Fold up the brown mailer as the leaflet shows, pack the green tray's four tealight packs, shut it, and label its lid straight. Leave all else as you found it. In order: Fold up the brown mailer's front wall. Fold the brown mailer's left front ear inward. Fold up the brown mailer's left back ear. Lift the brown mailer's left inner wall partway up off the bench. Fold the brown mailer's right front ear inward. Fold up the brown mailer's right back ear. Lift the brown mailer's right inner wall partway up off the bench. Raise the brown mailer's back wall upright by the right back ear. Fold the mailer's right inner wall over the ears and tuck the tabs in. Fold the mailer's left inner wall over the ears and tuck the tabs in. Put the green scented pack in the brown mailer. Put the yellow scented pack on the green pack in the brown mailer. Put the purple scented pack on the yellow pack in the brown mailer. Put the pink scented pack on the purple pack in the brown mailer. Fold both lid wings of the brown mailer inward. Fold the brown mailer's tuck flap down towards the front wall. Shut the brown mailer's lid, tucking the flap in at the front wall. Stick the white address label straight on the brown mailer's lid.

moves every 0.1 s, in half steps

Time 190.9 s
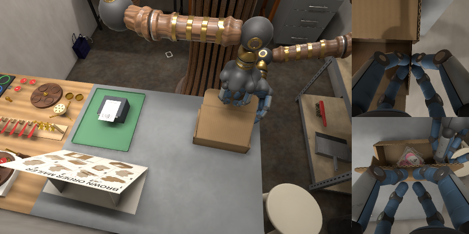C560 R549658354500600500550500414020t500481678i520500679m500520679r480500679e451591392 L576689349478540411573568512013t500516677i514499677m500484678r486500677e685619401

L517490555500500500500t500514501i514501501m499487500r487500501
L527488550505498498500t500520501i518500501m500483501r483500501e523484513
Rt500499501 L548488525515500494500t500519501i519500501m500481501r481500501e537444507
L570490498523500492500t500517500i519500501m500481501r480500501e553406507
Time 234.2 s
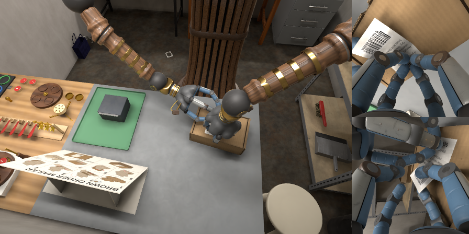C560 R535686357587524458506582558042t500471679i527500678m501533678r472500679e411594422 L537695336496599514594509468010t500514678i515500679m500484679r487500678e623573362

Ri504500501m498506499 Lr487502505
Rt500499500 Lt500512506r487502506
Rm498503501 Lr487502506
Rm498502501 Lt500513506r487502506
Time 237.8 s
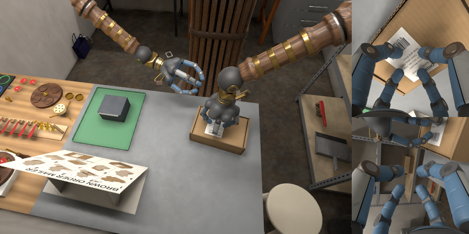C560 R518676388587524458506581558040t500470679i529500678m500530679r471500679e392585451 L539695347500600499595500468047t500533679i533500679m500467679r467500679e622561362

L503528502e490526497
L503520502
L504518505
Lr498499501
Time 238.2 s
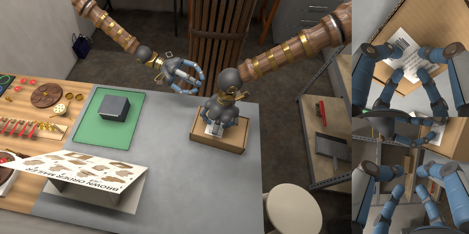C560 R518676388587524458506581558040t500470679i529500678m500530679r471500679e392585451 L539696347500600498595500468046t500533679i533500679m500467678r469501678e621562362

hold
Lr497499502
Lm499500501
L505498503t500499500
L508470502r496499502
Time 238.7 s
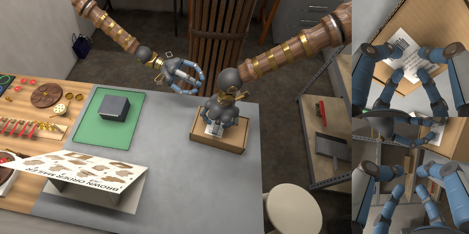C560 R518676388587524458505581558040t500470679i529500678m500530679r471500679e392585451 L539696347500600499595500467047t500533679i533500679m500467678r468500678e621562362

L527444492m500500501r497500502e533464507
L556436481r501500500e553454512
L579440471t500501500m501500500e569460516
L587448464e570466519
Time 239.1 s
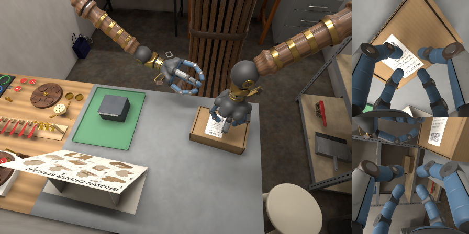C560 R518676388587524458506581558040t500470679i529500678m500530679r471500679e392585451 L549683343500600499595500468046t500532679i533500679m500467680r466500680e632552365

L588452462r501500499e569472521
L585454463e570476523
L560468474e546484517
L527488492
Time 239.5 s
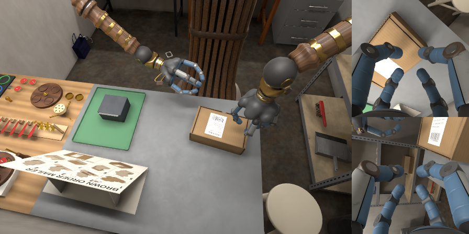C560 R518676388587524458505581558040t500470679i529500678m500530679r471500679e392585451 L566674335499600500595500468047t500533679i533500679m500467679r467500679e647546370

hold
hold
hold
hold
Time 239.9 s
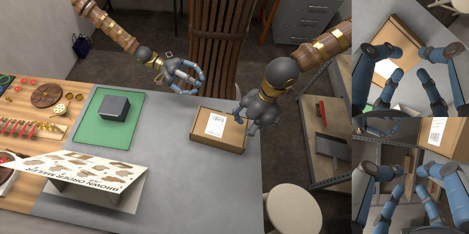C560 R518676388587524458506581558040t500470679i529500678m500530679r471500679e392585451 L567674335500600500595500468047t500533679i533500679m500467679r467500679e647546370

hold
hold
hold
hold
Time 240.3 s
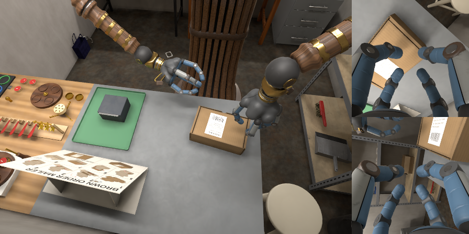C560 R518676388587524458505581558040t500470679i529500678m500530679r471500679e392585451 L567674335500600500595500468047t500533679i533500679m500467679r467500679e647546370

hold
hold
hold
hold
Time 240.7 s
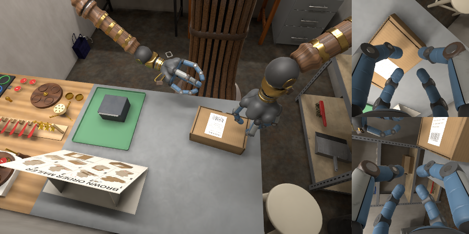C560 R518676388587524458505581558040t500470679i529500678m500530679r471500679e392585451 L567674335500600500595500468047t500533679i533500679m500467679r467500679e647546370

done
